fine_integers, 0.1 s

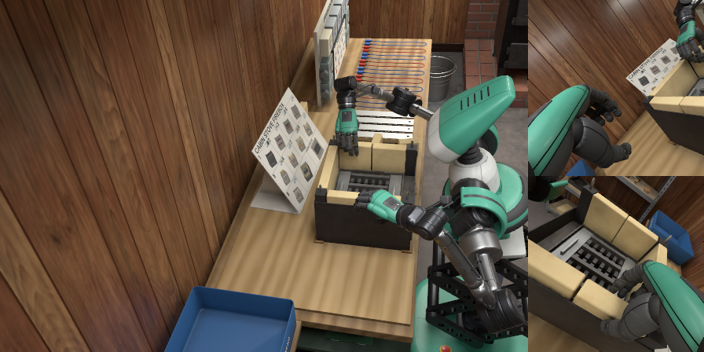R 461 -65 207, -14 5 -99, -6 100 6, 41, tips 14 18 126, 21 74 128, 5 74 127, -12 59 117, -27 58 106. L 360 362 315, 47 -33 -82, -68 46 -58, 42, tips 15 -18 125, 22 -75 126, 4 -75 125, -13 -76 122, -28 -77 109. Base. Camera 258 1455 1360, 26 -73 -63, -96 -25 -11
46114,-6534,20739,906,-30014,-777,4140,1389,1771,12589,2139,7383,12800,452,7440,12686,-1182,5921,11668,-2693,5837,10646,36041,36168,31520,-12852,24422,-7809,4180,1452,-1835,12453,2152,-7521,12595,359,-7510,12545,-1280,-7560,12193,-2761,-7715,10911,0,0,0

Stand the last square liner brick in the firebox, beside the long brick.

46155,-6736,20730,849,-30013,-777,9600,1400,-1186,12341,2347,10124,12577,625,10479,12569,-1048,3908,6938,-2077,3830,6587,36036,36169,31561,-12849,24419,-7806,4177,1455,-1845,12454,2145,-7474,12590,363,-7469,12539,-1277,-7514,12187,-2771,-7682,10910,3,64,23
